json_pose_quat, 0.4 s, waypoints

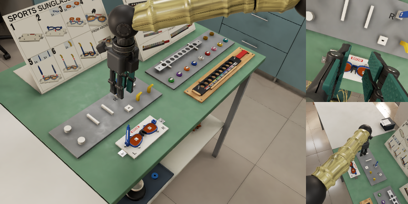R 803 -296 169, 0 1 -100, -22 -98 -1, 30. Camera 446 314 802, 27 -67 -70, -88 -46 10
{"arm": {"position": [0.803, -0.296, 0.169], "rotation": [0.003, -0.994, 0.111, -0.001], "gripper": 0.030}}

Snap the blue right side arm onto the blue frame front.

{"arm": {"position": [0.902, -0.413, 0.128], "rotation": [0.001, -0.994, 0.112, -0.003]}}
